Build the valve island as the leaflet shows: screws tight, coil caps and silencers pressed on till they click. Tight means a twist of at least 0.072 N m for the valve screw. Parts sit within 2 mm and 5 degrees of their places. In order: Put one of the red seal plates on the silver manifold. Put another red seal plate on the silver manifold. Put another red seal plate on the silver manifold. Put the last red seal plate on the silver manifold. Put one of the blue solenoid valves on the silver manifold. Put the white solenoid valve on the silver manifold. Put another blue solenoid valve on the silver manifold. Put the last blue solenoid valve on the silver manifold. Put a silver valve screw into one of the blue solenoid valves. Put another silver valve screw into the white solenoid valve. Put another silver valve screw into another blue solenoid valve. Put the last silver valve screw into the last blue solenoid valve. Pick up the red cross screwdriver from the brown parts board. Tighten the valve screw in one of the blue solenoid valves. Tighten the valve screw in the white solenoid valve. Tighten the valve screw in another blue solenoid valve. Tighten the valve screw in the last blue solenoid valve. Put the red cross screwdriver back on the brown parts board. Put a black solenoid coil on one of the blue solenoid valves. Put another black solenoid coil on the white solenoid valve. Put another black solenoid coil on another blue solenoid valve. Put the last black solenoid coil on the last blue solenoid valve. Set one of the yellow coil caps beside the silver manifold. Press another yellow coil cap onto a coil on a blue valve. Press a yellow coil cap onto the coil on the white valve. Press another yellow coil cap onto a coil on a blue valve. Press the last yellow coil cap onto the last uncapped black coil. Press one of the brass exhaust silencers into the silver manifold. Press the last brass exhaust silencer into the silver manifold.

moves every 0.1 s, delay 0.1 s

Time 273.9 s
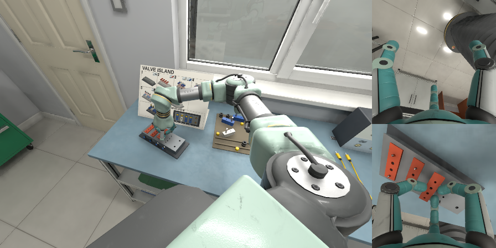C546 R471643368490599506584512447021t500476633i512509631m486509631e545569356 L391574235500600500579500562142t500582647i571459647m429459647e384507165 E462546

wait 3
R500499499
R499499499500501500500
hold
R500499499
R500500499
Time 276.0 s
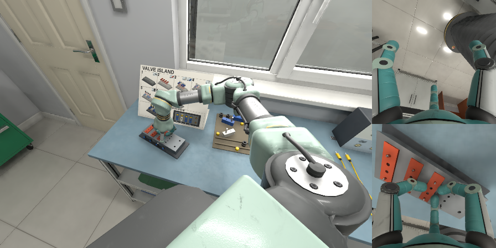C546 R471646368490599507583512446021t500476633i513510631m486510631e545572356 L391574235500600500579500562142t500582647i571459647m429459647e384507165 E462546

Rt500497500i509504501m491504501
Ri507504501m493504501
Ri505503501m495503501
Ri504502502m496502502
Rm497502502
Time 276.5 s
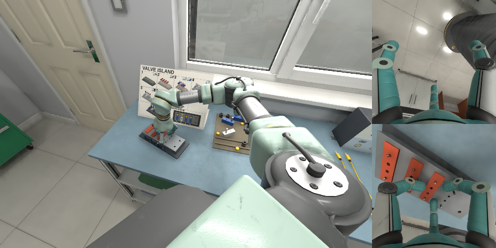C546 R471646368490599507583512446039t500473632i524514632m476514631e545572356 L391574235500600500579500562142t500582647i571459647m429459647e384507165 E462546

hold
R502495500
R504483500m498501502
R515475500500499500500
R533475499500496500500i498499500m502499500
R552482498500494499500
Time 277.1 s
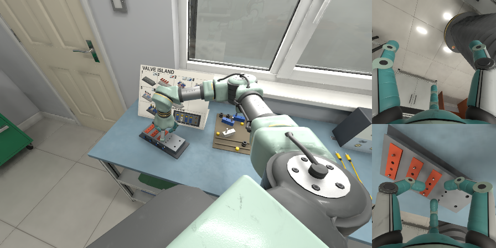C546 R474641368490599507584512447042t500473632i526515633m474515634e547569356 L391574235500600500579500562142t500582647i571459647m429459647e384507165 E462546

R562489497500492499500i498499499m502499499
R564491498500492499500
R564493498499492498500
R564493499499493498500
R564494498499493498500
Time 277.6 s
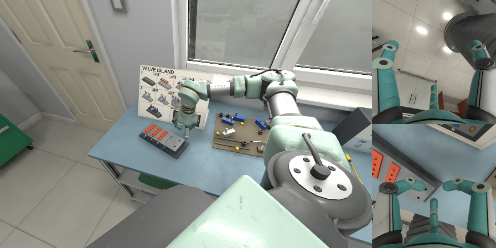C546 R501636368491599505590510457039t500473632i524514632m476514633e571563352 L391574235500600500579500562142t500582647i571459647m429459647e384507165 E462546

R564494499500493498500
R564494501500492498500
R564495503500492498500
R563495504499492498500
R563496505499493498500
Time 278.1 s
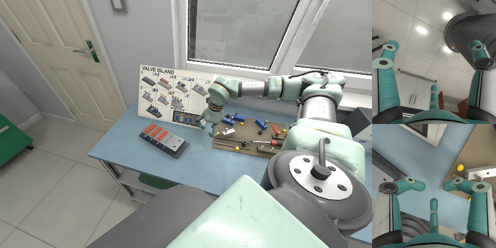C546 R530634369493600504594508468039t500473632i524514632m476514633e595559339 L391574235500600500579500562142t500582647i571459647m429459647e384507165 E462546

R563497506499493498500
R564498508500493498500
R564499509500492498500
R563499510500492499500
R562499511500492499500
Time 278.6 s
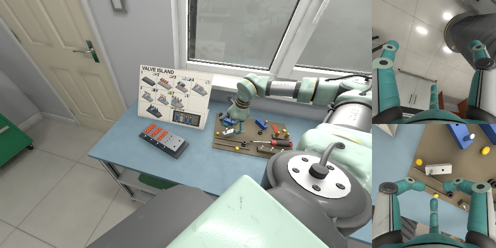C546 R559633372495600502598505480039t500473632i524514632m476514633e610555325 L391574235500600500579500562142t500582647i571459647m429459647e384507165 E462546

R562499512500493498500e513498483
R562500513500493498500e511499486
R562500513499492498500e508500489
R563499513500492498500e505498493
R562500512500492498500e503499497
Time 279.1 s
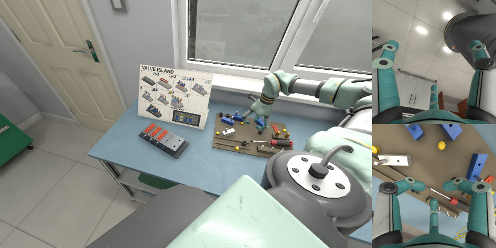C546 R587633379497600501600503491039t500473632i524514632m476514633e616553317 L391574235500600500579500562142t500582647i571459647m429459647e384507165 E462546

R562500512500493498500e500501500
R562500512500492499500
R562500512499492498500
R558506511499493498500
R548519510499494499500
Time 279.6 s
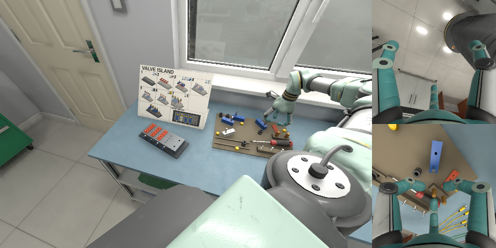C546 R616634385498600499600502503039t500473632i524514632m476514633e616553317 L391574235500600500579500562142t500582647i571459647m429459647e383507165 E462546

R536529507500495499500
R520531504501497498500
R508524501
R502512499
hold
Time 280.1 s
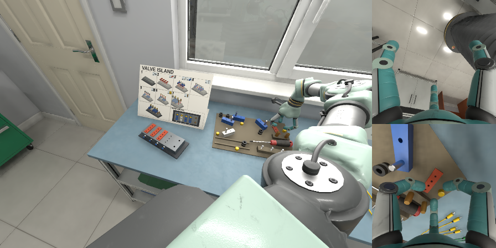C546 R628647388500600499600500508039t500473632i524514632m476514633e608558326 L391574235500600500579500562142t500582647i571459647m429459647e383507165 E462546

hold
hold
hold
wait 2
R497498498
hold
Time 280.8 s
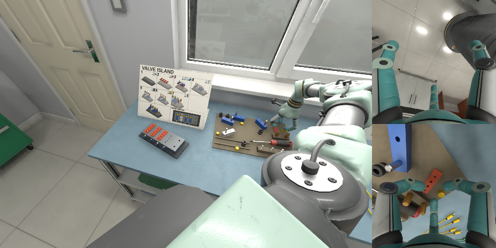C546 R628647388500600499600500508039t500473632i524514632m476514633e608559327 L391574235500600500579500562142t500582647i571459647m429459647e383507165 E462546

hold
hold
R499507496t500497500i502501500m498501500
R499514494501501501500
R499518494i502501500
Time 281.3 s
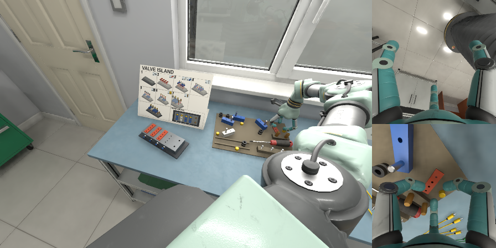C546 R627647387500600499600500508040t500472632i524514632m476514633e608558327 L391574235500600500579500562142t500582647i571459647m429459647e384507165 E462546

R500514497
R500508499
hold
hold
hold
